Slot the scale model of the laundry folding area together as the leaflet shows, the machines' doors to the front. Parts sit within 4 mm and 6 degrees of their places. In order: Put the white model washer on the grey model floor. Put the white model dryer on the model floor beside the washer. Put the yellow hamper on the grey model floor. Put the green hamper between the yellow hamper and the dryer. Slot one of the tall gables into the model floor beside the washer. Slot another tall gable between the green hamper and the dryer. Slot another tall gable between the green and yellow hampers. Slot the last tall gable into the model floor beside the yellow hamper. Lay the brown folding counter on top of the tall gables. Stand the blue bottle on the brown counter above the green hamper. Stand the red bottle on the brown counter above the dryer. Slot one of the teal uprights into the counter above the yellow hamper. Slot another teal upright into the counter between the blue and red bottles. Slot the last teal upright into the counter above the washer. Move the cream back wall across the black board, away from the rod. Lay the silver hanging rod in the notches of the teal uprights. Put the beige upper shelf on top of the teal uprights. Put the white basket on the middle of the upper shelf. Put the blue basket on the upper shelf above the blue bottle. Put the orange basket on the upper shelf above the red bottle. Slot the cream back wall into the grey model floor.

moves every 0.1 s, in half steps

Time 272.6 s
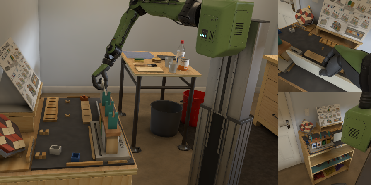C520 R460636637524594474405517473003t516526626i520544619m506545618r490540566e501527683

hold
R476484491497498500500
R453464482494496501500
R433444475493496499500
R427436472491496498500
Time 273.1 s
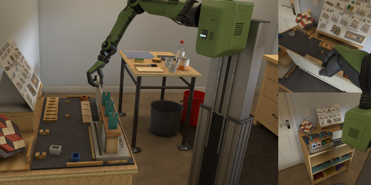C520 R452630634525593472406517471003t516526626i520544619m506545618r490540566e498524680

R424428473493496499500
R428424475493496499500
R431420478494496501500
R432418479496498499500
R434416480
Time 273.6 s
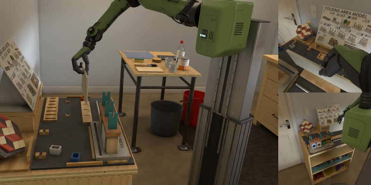C520 R435613628526591468407515467003t516526626i520544619m506545618r490540566e492514670

R435414481498498499500
R438412481500498500500
R441410481502500501500
R444408481503502500500
R448408481503502500500
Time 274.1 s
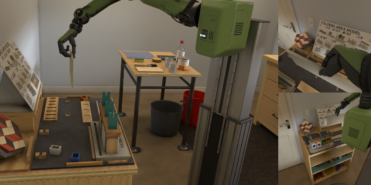C520 R417589623527591468407516467003t516526626i520544619m506544618r490540566e488505659

R448406481504502501500
R453412482506504502500
R464440484506504502500
R479476488506504502500
hold
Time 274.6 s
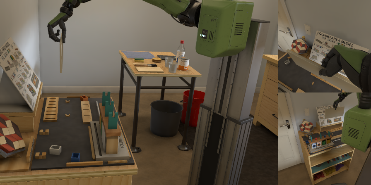C520 R407572619525592471406517470003t516526626i520544619m506544618r490540566e486501648

hold
hold
hold
R501498498
hold
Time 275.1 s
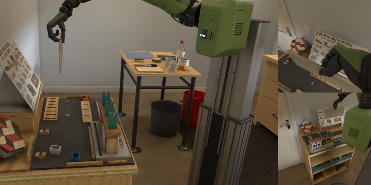C520 R407572619525593472406516471003t516526626i520544619m506544618r490540566e486501648

hold
hold
hold
R501500498
R501506498e500510497
R501516498e500520497
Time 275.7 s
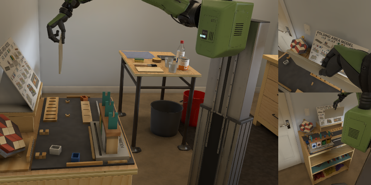C520 R407573619525593472406516471003t516526626i520544619m506544618r490540566e486501648

R500526500e498530499
R500534500e498538499
R500544500e498544499
R500552500e498548499
R500554500e498550499
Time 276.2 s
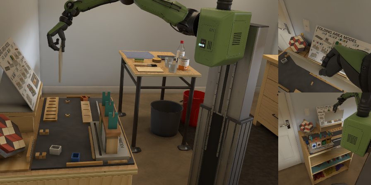C520 R406584619524593472406516471003t516526626i520544619m506544618r490540566e486511648

R501552498e498548499
R501550498e498548499
R500546500e498548499
R500544500e498548499
R500546500e498548499
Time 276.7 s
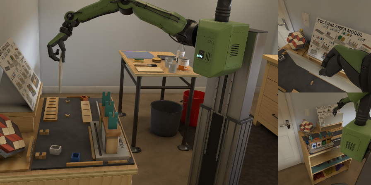C520 R407597619525593472406516471003t516526626i520544619m506544618r490540566e486524648

R500548500e498548499
R500548500e498548499
R500546500e498548499
R500546500e498546499
R500544500e498546499
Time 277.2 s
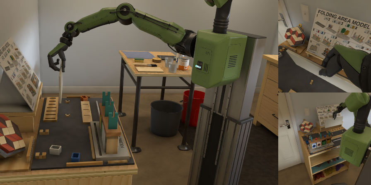C520 R407610619525593472406516471003t516526626i520544619m506544618r490540566e486537648

R500544500e500546497
R498546499e500546497
R500548500e498548499
R501548498e498548499
R501544498e498546499
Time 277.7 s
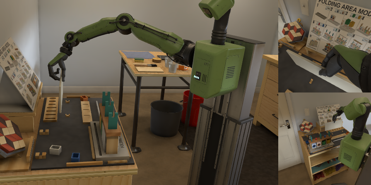C520 R407623619525593472406516471003t516526626i520544619m506544618r490540566e486549648

R500546500e500548497
R500546500e498548499
R500546500e498548499
R500538500e500546497
R500528500e500540497
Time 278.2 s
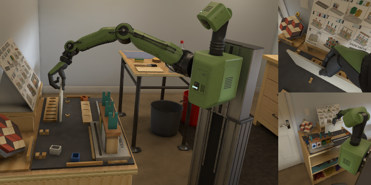C520 R407634619525593472406516471003t516526626i520544619m506544618r490540566e486561648

R500520500e500528497
R501510498e500514497
hold
hold
hold
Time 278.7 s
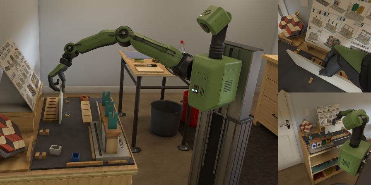C520 R407636618525593472406516471003t516526626i520544619m506544618r490540566e486565648

R500504500
R500512500e500514500
R502522501e500524500
R500520500e500524500
R500508500
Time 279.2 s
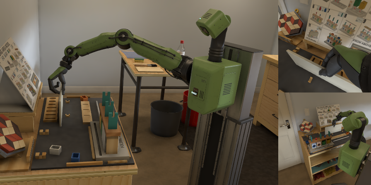C520 R406640619525593472406516471003t516526626i520544619m506544617r490540566e486569648

hold
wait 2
Rt499504498i500500499m500500499
Rt500502499
Rt500500501i500499500m500501500
Rt500499500i500501500m500501500
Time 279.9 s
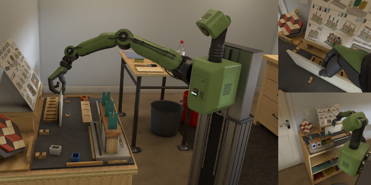C520 R407640619525593472406516471006t516524626i521545619m506545617r490540566e486569648

Rt500498500i500502501m500503501
Rt500497499i500504500m500504501
Rt500495499i501514503m501514504
Rt500491499i502526505m501523506
Rt499493499i502524505m501524506
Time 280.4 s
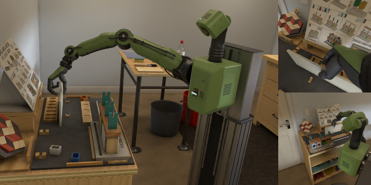C520 R407640619525593472406516471027t516518625i522560623m506560622r490540566e486569648

Rt499496499i502516502m500517503
Ri501507501
Rt500501500m500504501
Ri500502501
Ri500501500
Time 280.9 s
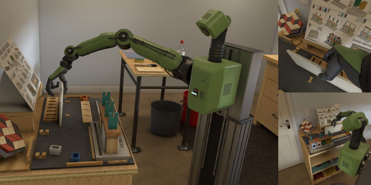C520 R407640619525593472406516471047t515515625i523578626m507578625r490540566e486569648

hold
hold
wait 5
R501490498e498490499
R501476498e498476499
R501458498e498462499
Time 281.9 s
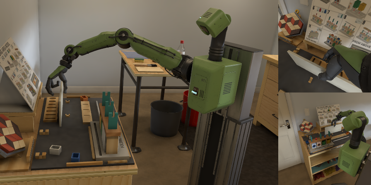C520 R406638618525593472406516471047t515515625i523578625m507578626r490540566e486567648

R502448501e500456500
R500442500e501452498
R500444500e500452500
R501448498e500452500
R503452500e500454500
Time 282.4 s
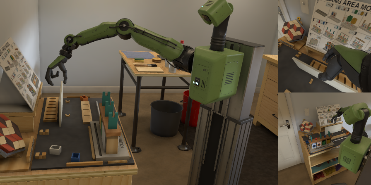C520 R406624618525593472406516470047t515515625i523578625m507578626r490540566e486554648

R503452500e500454500
R502454501e500454500
R502454501e500454500
R503462500e500456500
R501474498e498466499
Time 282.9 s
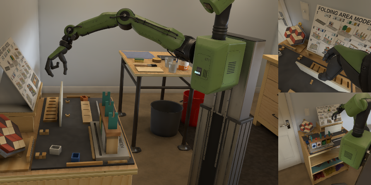C520 R407612619525593472406516471047t515515625i523578625m507578626r490540566e486542648

hold
hold
hold
hold
hold
Ri500501500
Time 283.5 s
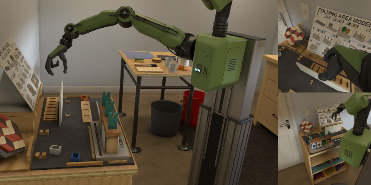C520 R407611619525593472406516471047t515515625i523578625m507578626r490540566e486540648

Rt500496500i499506501m499494497
Rt499487501i496515501m498478485
Rt500478500i495520500m499468465
Rt500478498i494520497m501475458
Rt500486497i495513497m501489468
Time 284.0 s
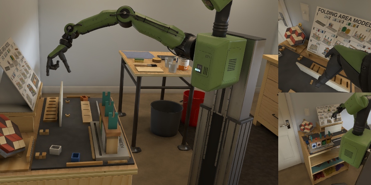C520 R407611619525593472406516471066t515492624i517602625m506544584r490540566e486540648

Ri497506498m501498488
Rm500500494
Rt500499500
hold
B500500494
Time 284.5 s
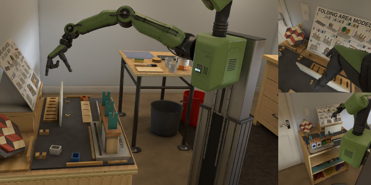C520 R407611619525593472406516471072t515488623i515606624m506544574r490540566e486540648

B500500479
R500500503 B500500460
B500500448
R502498507 B500500448
B500500460
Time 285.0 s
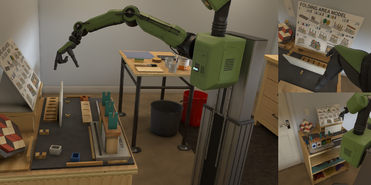C520 R411611648520593468403516485071t515488623i515606624m506544574r490540566e492540663

B500500479
R499500492
hold
hold
hold
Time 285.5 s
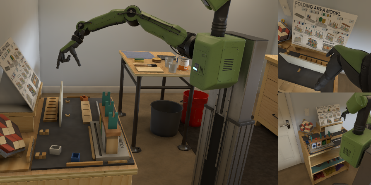C520 R412611651520593468402516487071t515488623i515606624m506544574r490540566e495540667

hold
hold
hold
hold
R509520489498496509500t500504501i500490502
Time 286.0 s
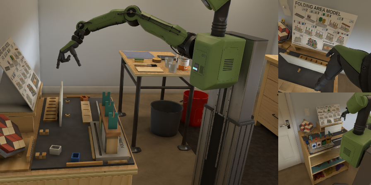C520 R412611651519593468402516487071t515488623i515605624m506544574r490540566e495540667

R519544479498492519500t500511501i500483499
R531562471500490526500t500514501i500484496
R539568470502492530500t500512498i500487488
R551572469505494529500t500510493i501488485
R561572469507496529500t501512485i501490489
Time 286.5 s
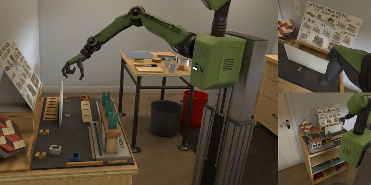C520 R421628644499596471402493480038t515508620i516578611m506544574r490540566e501541678

R568570473512498527500t501510485i501490494
R576568476515502523500t501511489i501491498
R585566481518504519500t501511495i501494499
R592562487519506515500t501510498i501495500
R599556495521506509500t501509500i501495501
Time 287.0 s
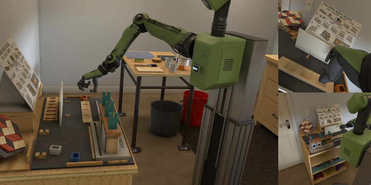C520 R441645640482597485404479480015t517525606i518567608m506544574r490540566e508551690

R596554502522506505500t500502500i500499500
R576560505519502489500t500501499i501494498m500500499r500500499
R549568506513498477500t500498500i500499500m500500501r500499500
R520554501509496476500t500503500m500500501r500500501
R505538497505496484500t500506498i500495498m500500499r500500499
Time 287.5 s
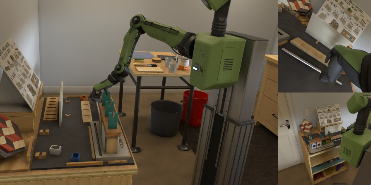C520 R456659641492600498403492478010t517528606i518564608m506544575r490540566e504553687

R500518497502498491500t500502500i499500500m500500499r500501500
Rt500503499i500496499r500500499
Rt500499501i499503501m500500501r500500501
Rt500499501
hold
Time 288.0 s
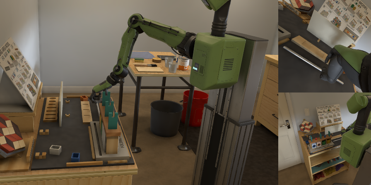C520 R456660641495600498403495477007t517531606i518563607m506543574r490540566e501552683

hold
hold
R499500502
hold
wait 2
R501506498e498504499
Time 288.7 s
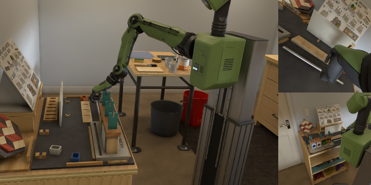C520 R456660641495600498403495477008t517530606i518564608m506543574r490540566e501552683

R501518498e498518499
R500536500e498534496
R500546500e498544496
R500546500e498546499
R498534499e498534499
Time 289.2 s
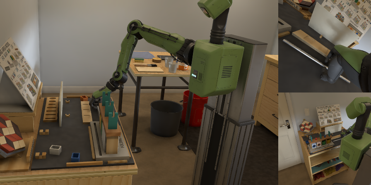C520 R456670641495600499403495478008t517530606i518564608m506543574r490540566e501560683

R500516500
hold
hold
hold
hold
Rt500504500i500495500
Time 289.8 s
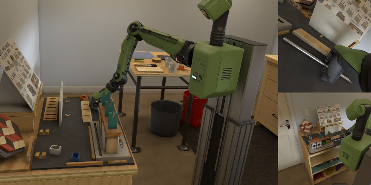C520 R456671641495600498403495477008t517531606i518564608m506543574r490540566e501562683

hold
Ri500495500
Rt500502500i500495500
Ri500495500
Rt500502500i500495500
